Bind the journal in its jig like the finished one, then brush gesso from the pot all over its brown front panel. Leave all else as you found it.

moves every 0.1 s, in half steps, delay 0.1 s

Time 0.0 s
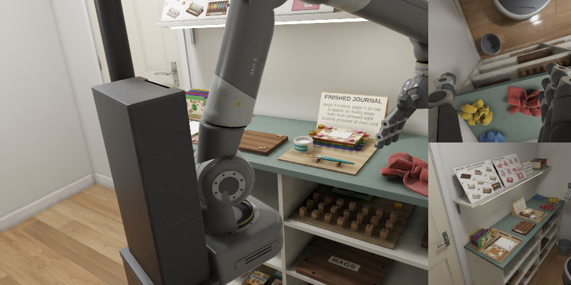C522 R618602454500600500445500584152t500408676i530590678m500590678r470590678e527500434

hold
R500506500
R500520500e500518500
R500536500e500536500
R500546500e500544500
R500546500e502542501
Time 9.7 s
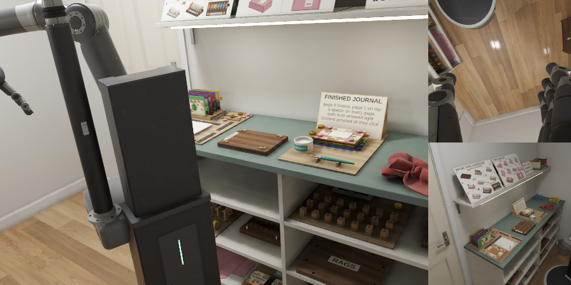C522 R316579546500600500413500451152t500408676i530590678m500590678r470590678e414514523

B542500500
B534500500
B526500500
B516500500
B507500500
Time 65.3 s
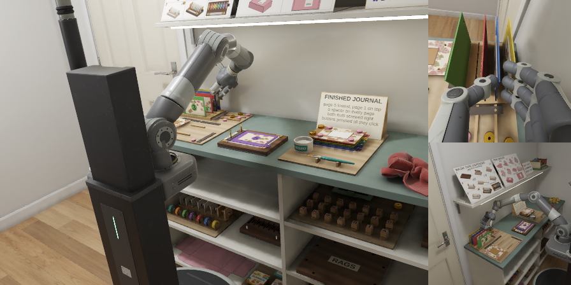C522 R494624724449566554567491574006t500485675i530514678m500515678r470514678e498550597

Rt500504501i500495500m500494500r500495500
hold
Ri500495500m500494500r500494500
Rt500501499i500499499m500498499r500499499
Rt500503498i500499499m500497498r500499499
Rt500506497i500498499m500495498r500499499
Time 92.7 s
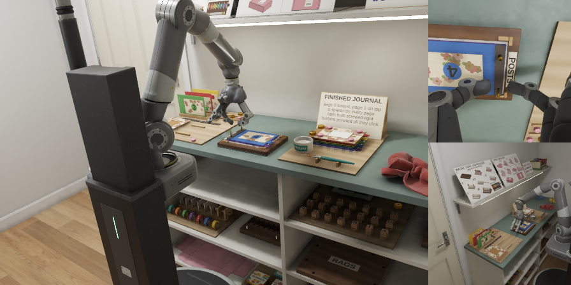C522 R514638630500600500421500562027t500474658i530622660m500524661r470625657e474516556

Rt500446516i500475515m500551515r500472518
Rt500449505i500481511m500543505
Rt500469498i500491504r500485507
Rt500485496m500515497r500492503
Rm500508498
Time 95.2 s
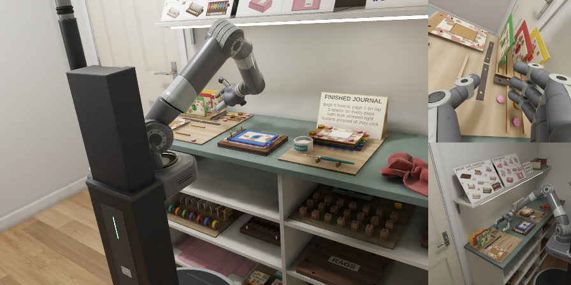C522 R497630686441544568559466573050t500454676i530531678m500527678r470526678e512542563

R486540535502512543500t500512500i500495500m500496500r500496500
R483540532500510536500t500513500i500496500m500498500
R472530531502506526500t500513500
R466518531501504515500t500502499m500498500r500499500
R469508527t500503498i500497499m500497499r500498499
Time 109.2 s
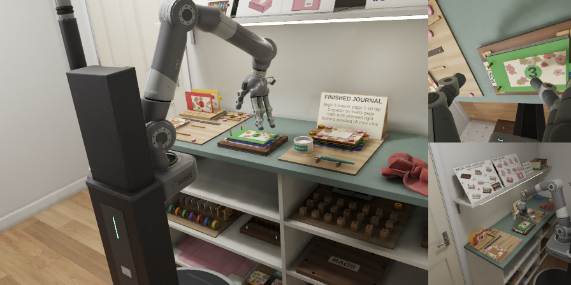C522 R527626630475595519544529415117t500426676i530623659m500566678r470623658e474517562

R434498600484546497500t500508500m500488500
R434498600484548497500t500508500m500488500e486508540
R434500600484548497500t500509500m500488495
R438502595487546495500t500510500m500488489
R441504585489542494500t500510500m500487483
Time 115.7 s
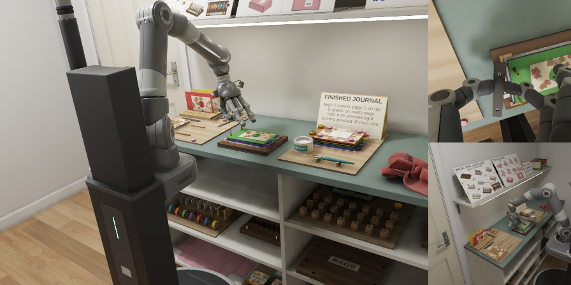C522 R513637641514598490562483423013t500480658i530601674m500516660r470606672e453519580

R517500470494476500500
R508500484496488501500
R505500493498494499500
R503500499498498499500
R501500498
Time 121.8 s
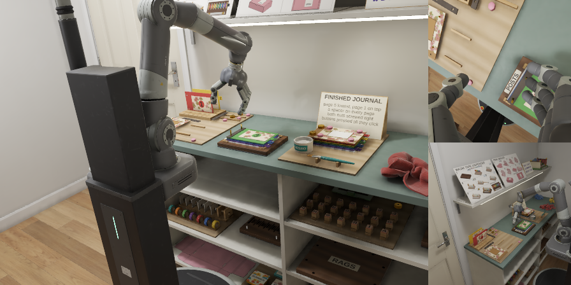C522 R509618645476593529593531479101t500432676i530554678m500556678r470555678e459514563

R496502598539468509500t500511500i500488500m500488500r500488500
R498504609544468507500t500511500i500488500m500488500r500488500
R497504613549468506500t500511500i500488500m500488500r500488500
R495506613549470504500t500511500i500488500m500488500r500488500
R496508609550474502500t500511500i500488500m500488500r500488500
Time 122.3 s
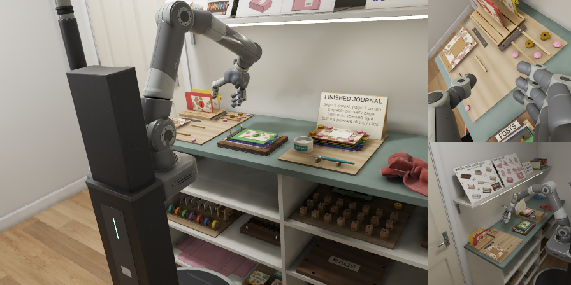C522 R507617672457575550590537521068t500447676i530536678m500538678r470537678e472522577

R498510599548478502500t500512500i500488500m500488500r500488500
R503516590544482501500t500512500i500494500m500489500r500490500
R508524581542484500500t500513500i500495500m500494500r500495500
R509532573543486498500t500513500i500496500m500496500r500497500
R515544567543490498500t500513499i500497500
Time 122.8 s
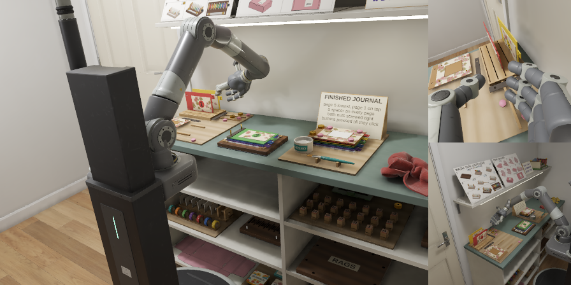C522 R506620699443550565581522554035t500463677i530522678m500521678r470521678e489537590

R519552562541492497500t500502499m500498500r500498500
R518556557539492499500t500504498i500497499m500497499r500497499
R515552554535494497500t500505500i500499500m500499500r500499500
R501540547526496498500t500504500
R484524539515500499500t500503500i500501500m500501500r500501500
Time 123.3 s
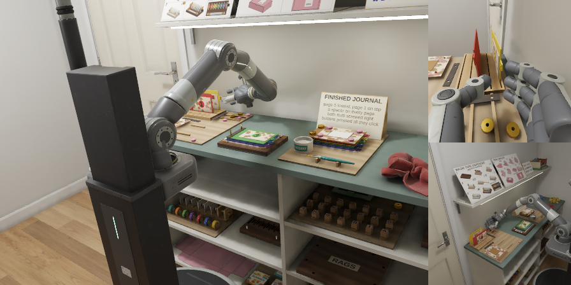C522 R511633717437525574575497566021t500474675i530518678m500518678r470518678e506561599

R472510533507500498500t500501500i500499500m500500499r500499500
R473504524t500503499i500498499m500498499r500498499
R480502514500502500500t500501500i500500501m500500501r500499500
R489500507t500503499i500499500m500499500r500499500
R497498503t500503500m500499500r500499500
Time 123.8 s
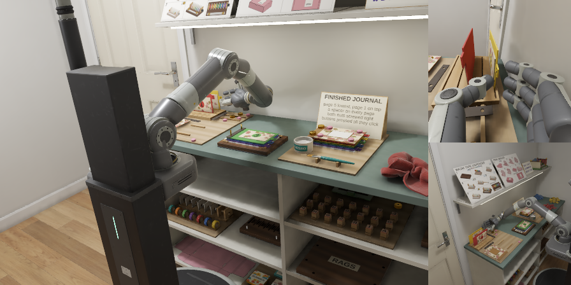C522 R505636725437520575575492566017t500477675i530518678m500518678r470518678e506567603

Rt500501501i500501500m500501500r500502500
hold
hold
R484500509
R469500521
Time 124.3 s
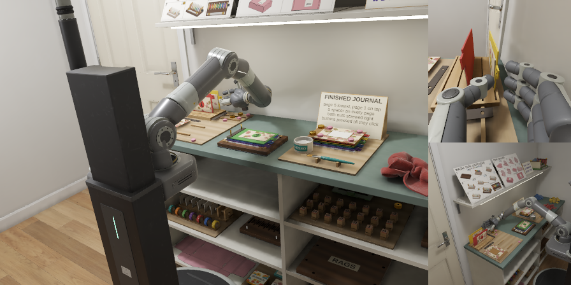C522 R505636725437520575575492565017t500479676i530519678m500519678r470519678e506566603

R466500524
R473500522e483502518
R479500518
R483500513
R492498506
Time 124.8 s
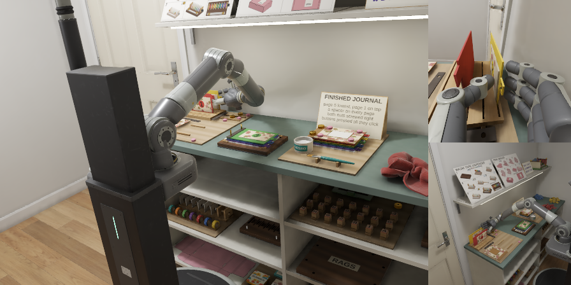C522 R497636731437520575575492566017t500479676i530519678m500519678r470520678e502567607

hold
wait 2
Rt500505500i500495500m500495500r500496500
hold
Rt500505500i500495500m500495500r500496500
Rt500505500i500495500m500495500r500496500
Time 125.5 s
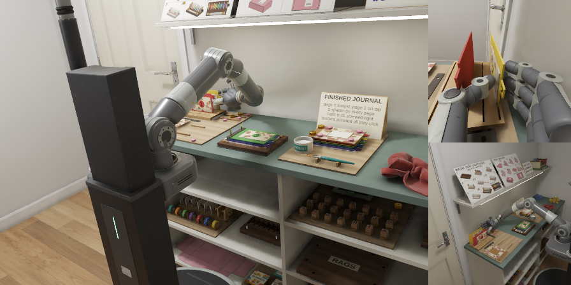C522 R496636732437520575575492565011t500481676i530516678m500516678r470517678e502566607

Rt500505500i500495500m500495500r500496500
Rt500505500i500495500m500495500r500496500
Rt500500499i500500499m500499500r500495501
Rt500500499i500500499r500495500
Rt500502499i500498499m500498499r500498500
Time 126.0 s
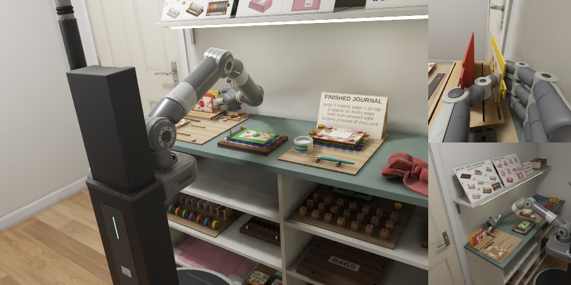C522 R496636732437520575575492565003t500485677i530512679m500511679r470512678e502566607

Rt500515494i500492497m500492497r500495497
Rt500527487i500485494m500486494r500489494
Rt500534481i500481492m500481492r500484492
hold
Rr500484492
Rm500482491
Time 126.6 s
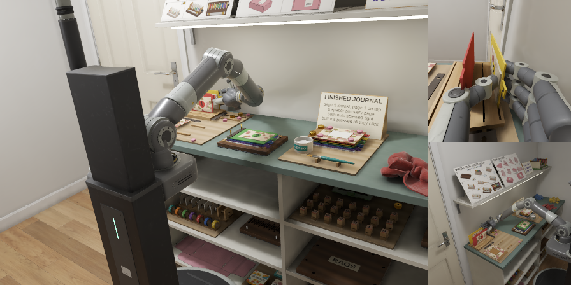C522 R496636732437520575575492566000t500487676i530510678m500510678r470510678e502567607

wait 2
R500486500
R503470499
R509460493
R519462483
R538470469
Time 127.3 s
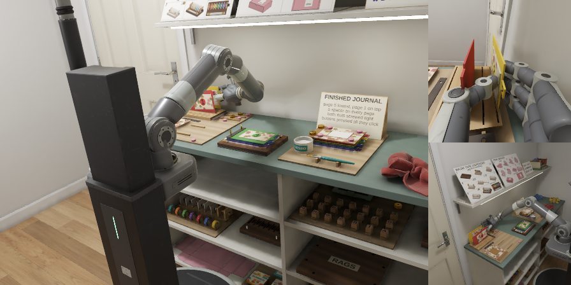C522 R497629731437520575575492565000t500487676i530510678m500510678r470509677e501563606

R556480454
R578484440
R587484433
R585484432
R575486437499498502500
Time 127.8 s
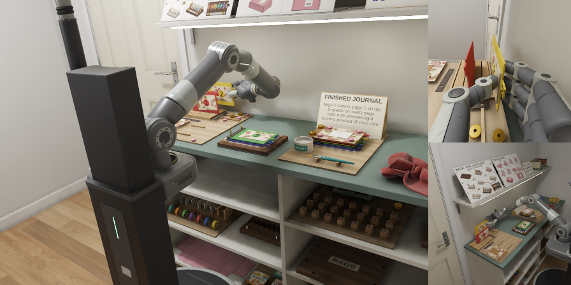C522 R517624716437520575575492565000t500487676i530510678m500510678r470509677e507560597

R563488441496498505500
R551492444493498508500
R542494440490498511500i500481491m500482492e511498481
R533494435487500514500
R525496428481498519500
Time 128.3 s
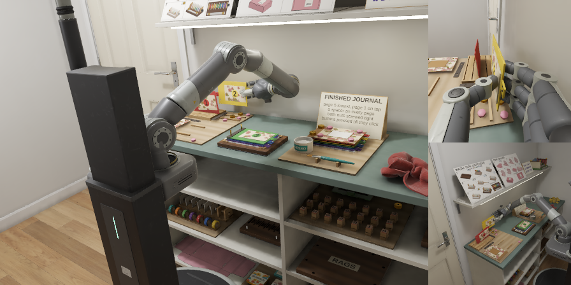C522 R532621699435521574575501566000t500487676i530510678m500510678r470509677e513559589

R521498416473498524500
R520498401464498532500
R518498388458498536500
R520498382456498536500
R520500382456498536500
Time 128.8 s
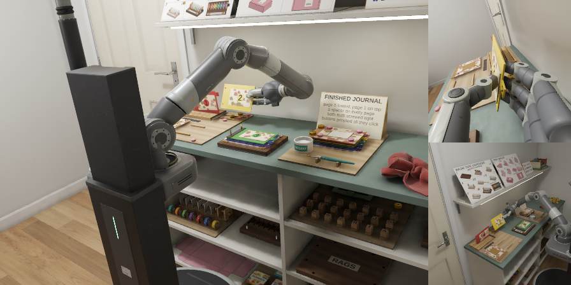C522 R538620672429525566569542559000t500487676i530510678m500510678r470510677e515554580

R519502384456498536500
R519504384454498535500
R519508384452498534500
R518516386453498532500
R519526390453498530500
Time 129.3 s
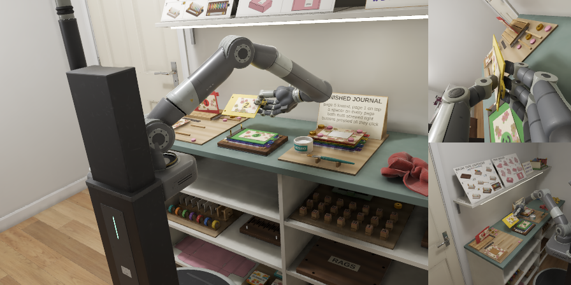C522 R543622639421527556550582530000t500487676i530510678m500510678r470510677e518552570

R518532394453498530500
R515534402457498527500
R513536414462498523500
R511528438471498517500
R506520460479498512500e520522473
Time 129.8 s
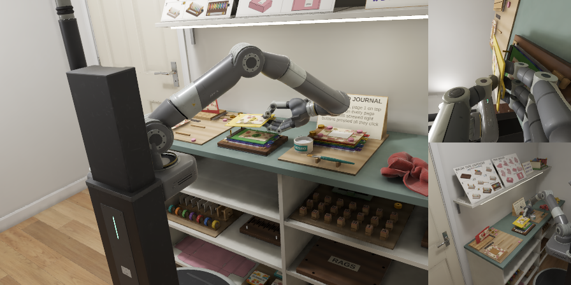C522 R548630612415527545527596494000t500487676i530510678m500510678r470510677e525558560

R502510477489498507500
R502504488495498502500
R501502496
hold
hold
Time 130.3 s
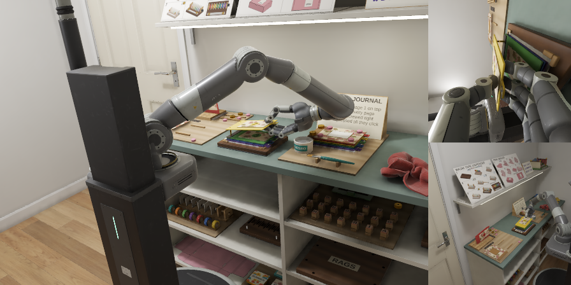C522 R549632607413527542523596486000t500487676i530510678m500510678r470510677e528561556

hold
R499506502503500503500
R502514501503502503500
R503516499
R500514500
R497510501499500497500t500531482i500480490
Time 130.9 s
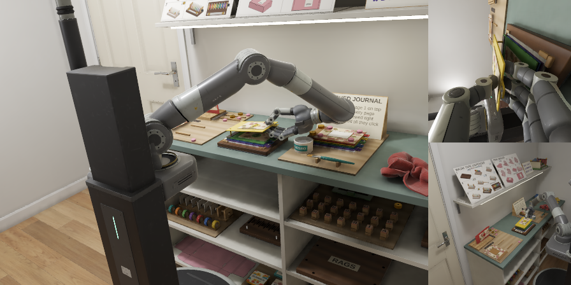C522 R549635607413525543522597487000t500487676i530510678m500510678r470510677e529563555

R499508502497500497500
R497504501494500494500
R497504501493500489500
R497500501494500492500
hold
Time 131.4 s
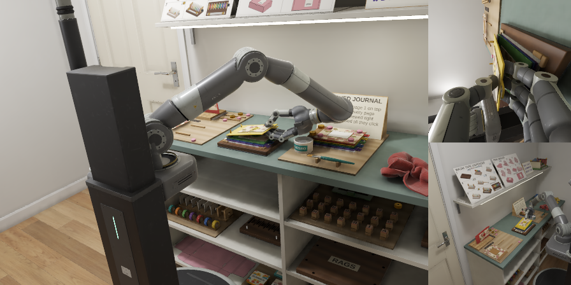C522 R548637608415531542527595484000t500487676i530510678m500510678r470510677e527561558

hold
hold
R499500502t500524488i500485494m500487495r500488495
Rt500508496i500495498m500495498r500496498
Rt500499500i500501500m500501500r500501500
Rt500498500i500502500m500502500r500502500
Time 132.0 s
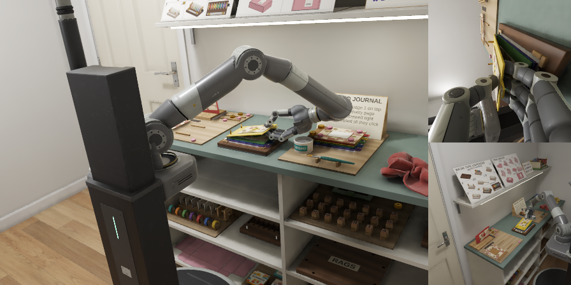C522 R548637608415533541528594483000t500486676i530510678m500510678r470510678e527560559

Rt500497500i500503500m500503500r500503500
Rt500497500i500504500m500504500r500504500
Rt500488500i500513500m500513500r500511500
Rt500490500i500515500r500511500
Ri500516500r500511500
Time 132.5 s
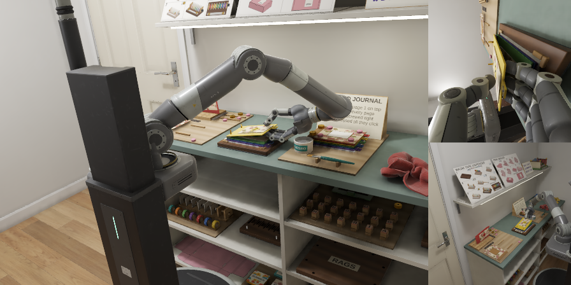C522 R548637608415533542528594483018t500478676i530515677m500519678r470517677e527560559

Ri500516501m500505500r500510501
Ri500516502
Ri500516503r500509502
Ri500516503m500499500
R496504501495500496500m500499500r500508502
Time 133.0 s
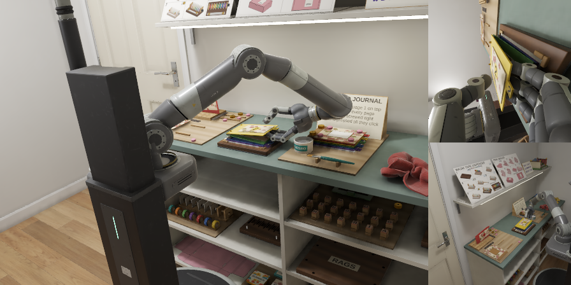C522 R549636608416533542529594483029t500473676i530522676m500525678r470523677e526560559

R492500504490500492500i500515504r500508502
R490496505489498490500
R493496502489498488500i500509503
R495496502489500488500i500506502r500502500
R497498501489500490500i500504501r500498500
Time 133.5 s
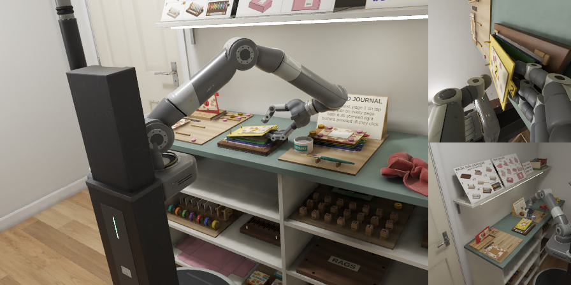C522 R548635608420545539538589475028t500473676i530532679m500525678r470530679e521553563

R501500498489498490500i500501500r500495499
R503500497488500485500i500498500r500495499
R506498494487500483500i500497500
R511498491483500481500i500496499
R515502488484500480500i500494499
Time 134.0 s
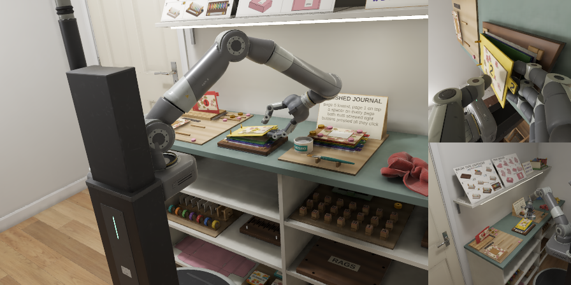C522 R549635607427560533550580465028t500473676i530531680m500525678r470526678e515547567

R517504487484500480500i500495499r500499500
R518504485481500476500i500496499
R520500484479500474500
R520488484483500477500
R518474485487500483500
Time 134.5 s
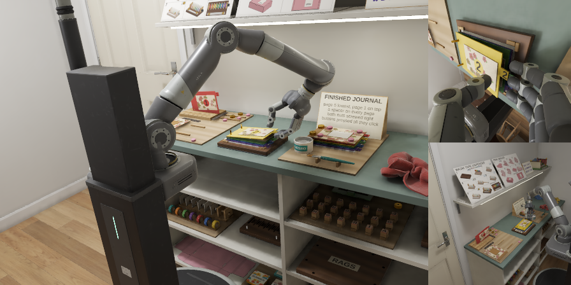C522 R554636603442579521565560453028t500473676i530525678m500525678r470525678e507540572

R505468493492500487500
R486468504498504489500
R458480517503510484500
R438492525505514479500
R441496524505514479500
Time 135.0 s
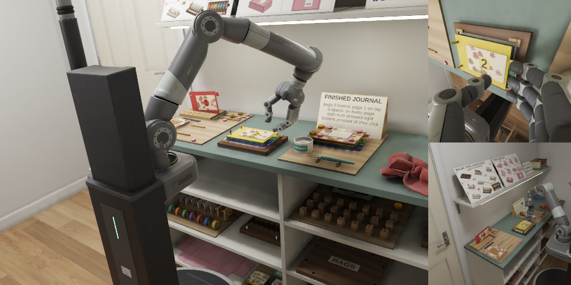C522 R550630604456587521570548448028t500473676i530525678m500525678r470525678e495531571

R458500517503510484500
R478502509503506492500
R489500507501502496500
hold
R498500499
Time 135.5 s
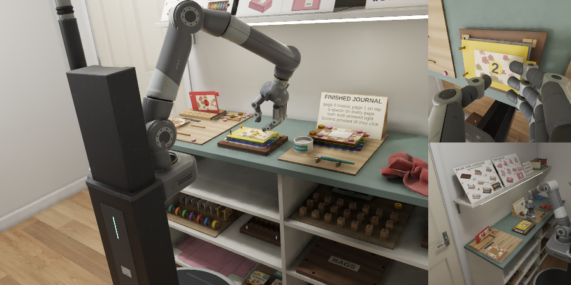C522 R542629608467591526571542444028t500473676i530525678m500525678r470525678e480521567

hold
hold
Rm500501500r500501500
Rt500491503i500514503m500509503r500514503
Rt500469507i500539506m500531506r500546504
Rt500448504i500571495m500549503r500574493
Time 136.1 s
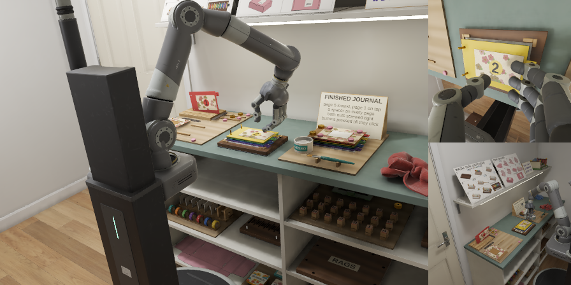C522 R542629607467591526571542444038t500469678i530533680m500530680r470533681e480521567

Rt500445497i500573483m500552497r500579478
Ri500557476m500537494r500555475
Rt500478493
Ri500514489r500510492
Ri500506495
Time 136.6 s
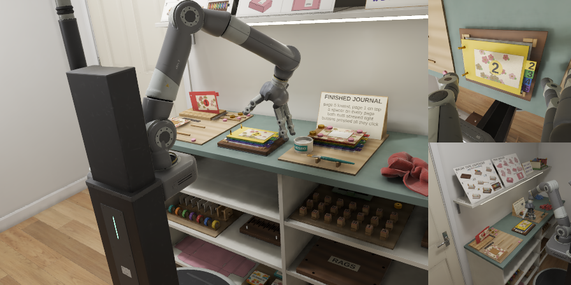C522 R542629607467591526571542444152t500410677i530620661m500590679r470622659e480521567

R497498503500502500500t500502499m500496499
R483494519496506499500t500511500i500504496m500488500
R465486541492512499500t500511500
R444478563487518500500t500510499m500490499
R433474576484522499500t500508499m500490499
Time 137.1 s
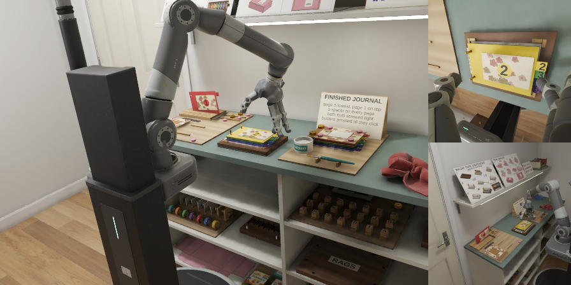C522 R537627614469592524567540437137t500419677i530621660m500579679r470623658e477520567

R431478576484522497500t500507499m500489499
R435484573486522497500t500506500m500488500
R437494571485522499500t500507500m500487500
R437502571486522497500t500507500m500487500
R437510571486522497500t500508500m500488500
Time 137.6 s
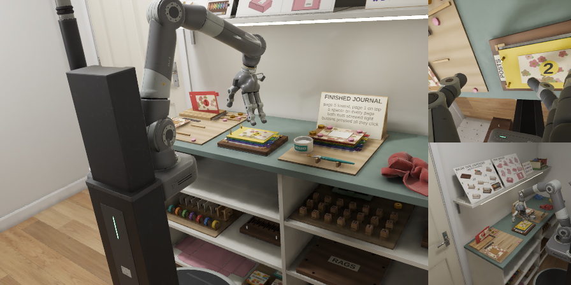C522 R518623634475596516552527419108t500429676i530620661m500560678r470623658e464516568

R438516569488522498500t500509500m500487499
R440528570489522496500t500509500m500488494
R437536573487524495500t500510500m500493497
R431544578487526494500t500510500m500495494
R427548583487528494500t500510500
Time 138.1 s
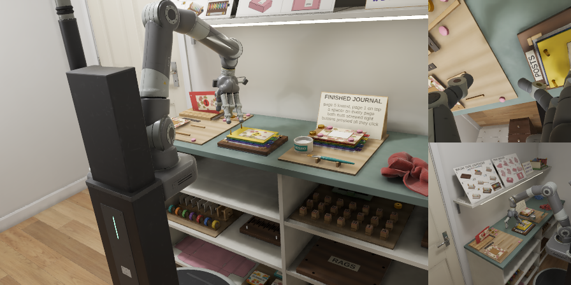C522 R500631654482598508533514407079t500441676i530620661m500543674r470623658e459519578

R424544586487528494500t500510499e463532570
R424540586488528492500t500511493
R424532584488526492500t500503500i500504496m500495499r500501499
R427522583490526492500t500512500i500501499m500482495r500498502
R427514583490526492500t500503495i500505496m500501500r500501498
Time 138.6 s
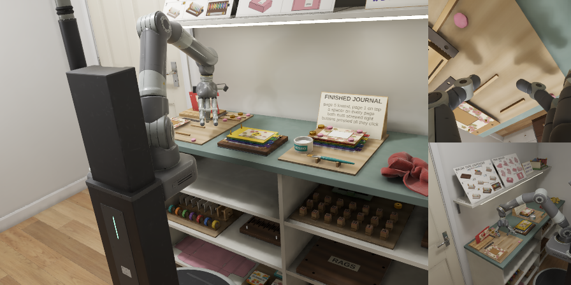C522 R479642677490599499508499400062t500453674i530620661m500538669r470623659e449528597

R427508583491526490500t500509497i500503497m500494499r500500499
R428504581491526490500t500513496i500500499m500487496r500498502
R435502573493522491500t500499498i500504496m500504501r500504496
R451502555496516494500t500494497i500508493m500513503r500505496
R469500536497510497500i500510491m500515503r500505495
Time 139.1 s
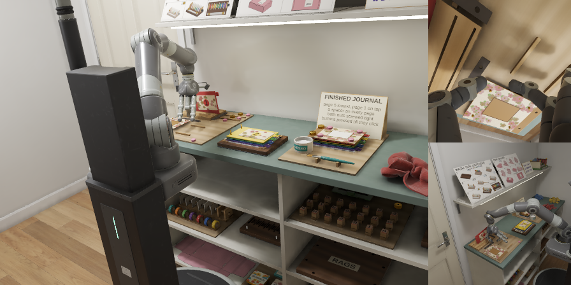C522 R460643699497600491484490402042t500464669i530618663m500530668r470621660e437543613

R483498519501506498500i500505496
R493500508i500502498
R499498502500502500500
hold
hold
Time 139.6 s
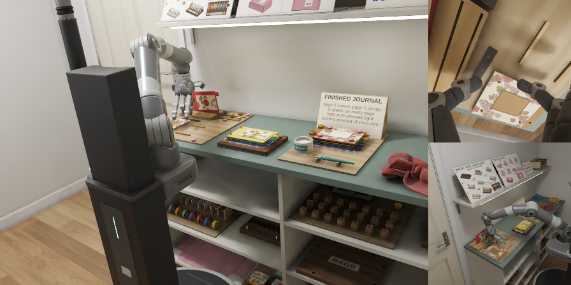C522 R457643703498599490479489403060t500457668i530624657m500541670r470624657e434548617

hold
R501518496
R502536494
R499534496
R499520497
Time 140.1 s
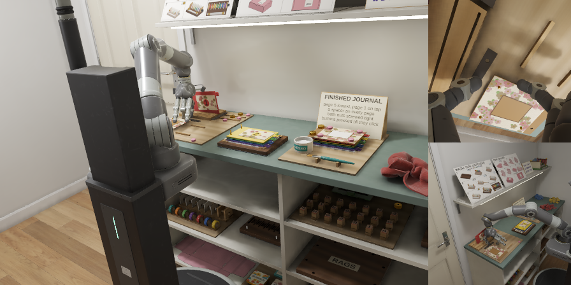C522 R457648702498599489479489403060t500457668i530625657m500541670r470624657e434549618

R500508500502498501500
hold
hold
hold
R505504493t500498501
R510504489
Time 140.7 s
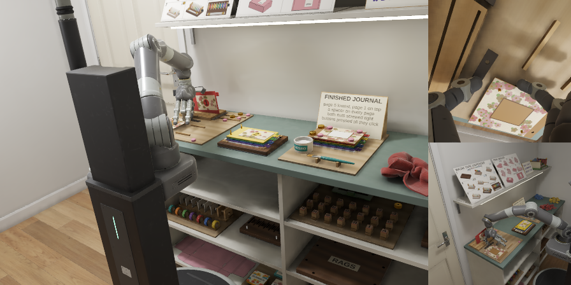C522 R457649702498600491480491402060t500458667i530625657m500541670r470624657e434549618

R515504486
R515504486
R515504486
R515504486
R516504484
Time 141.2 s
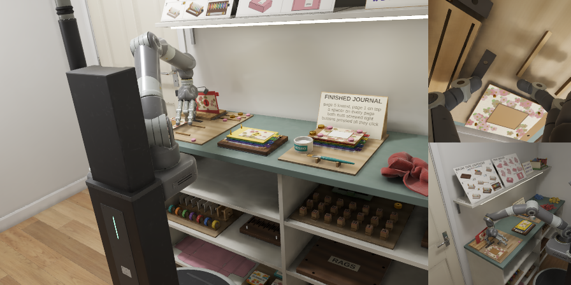C522 R460649699498600491480491402061t500457667i530625657m500541670r470624657e435547616

R516504484
R515504486
R515504486
R516504484
R516504484
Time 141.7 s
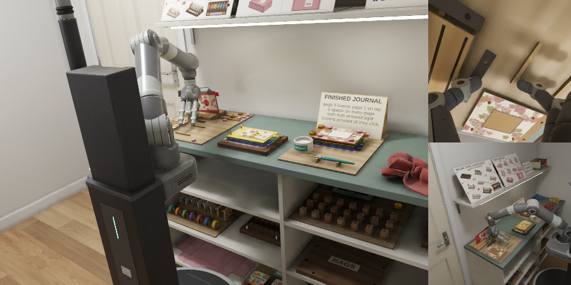C522 R464649695498600491480491402061t500457667i530625657m500541670r470624657e436544614

R515504486
R515504486
R515504486
R516504484
R515504486
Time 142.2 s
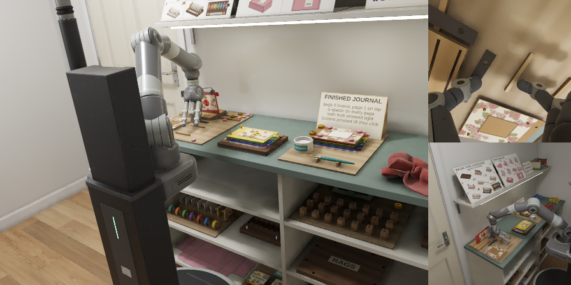C522 R468649692498600491480491402061t500457667i530625657m500541670r470624657e437542613

R515504486
R513504486
R514504484t500501500
R515504486t500501500
R515504486
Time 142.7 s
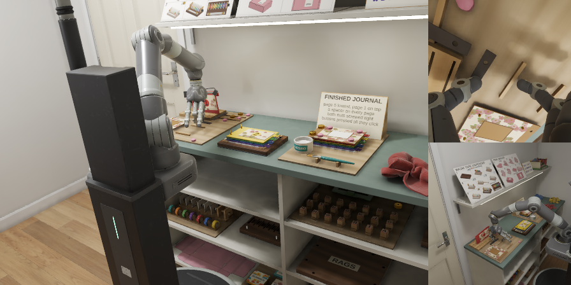C522 R472649688498600491480491402060t500457667i530625657m500541670r470624657e439541611

R515504486
R515504486t500499500
R515504486
R513504486
R513502486t500499501
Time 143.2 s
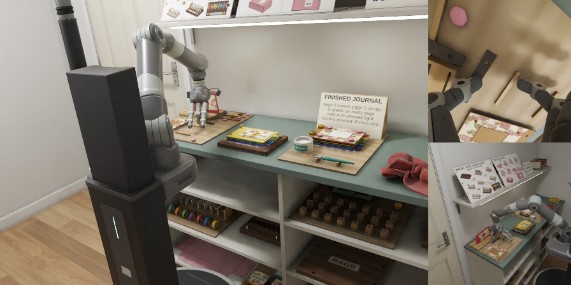C522 R476650685498600491480491402060t500458667i530625657m500541670r470624657e440539610

R515502486
R515504486
R515504486
R516504484
R516504484
